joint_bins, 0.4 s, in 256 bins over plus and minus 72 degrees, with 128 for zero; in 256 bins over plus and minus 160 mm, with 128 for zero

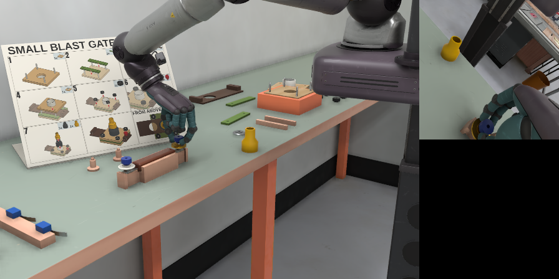R joints -56 81 -59 77 -119 -97 -17, 448 185 63, 1 0 -100, -100 -9 -1, 13, tips 14 32 124, 24 60 125, 6 61 125, -10 40 62, -21 40 56. Torso joints 838. Base. Camera -133 1173 448, 43 -84 -32, -89 -45 0

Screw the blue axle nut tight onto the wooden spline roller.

133 119 133 154 165 142 174 1 128 128 128 128 128 128 128 128 128 128 128 126 128 128 126 127 128 128 128
